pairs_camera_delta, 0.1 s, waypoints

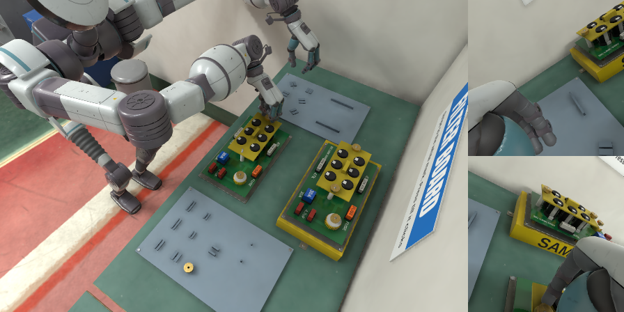R 129 -152 1132, 0 61 79, 60 63 -49, 10, tips 21 37 153, 23 81 155, 9 55 88. L 256 -352 1178, -1 59 80, -84 -44 32, 29, tips 22 -33 153, 34 -82 155, 9 -83 154. Base. Camera 1721, 2 -58 -81

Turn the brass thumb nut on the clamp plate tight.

R: position x=+0 y=-1 z=-1 rotation rx=+0.0 ry=+0.0 rz=+0.1 grip=+2 thumb thumb_x=-11 thumb_y=+0 thumb_z=-1 index index_x=+11 index_y=+0 index_z=-1 middle middle_x=+0 middle_y=+0 middle_z=+0 | L: position x=-1 y=+0 z=+0 grip=+1 thumb thumb_x=+0 thumb_y=+0 thumb_z=+0 index index_x=+0 index_y=+0 index_z=+0 middle middle_x=+0 middle_y=+0 middle_z=+0 | base forward=+0 left=+0 turn_left=+0.0
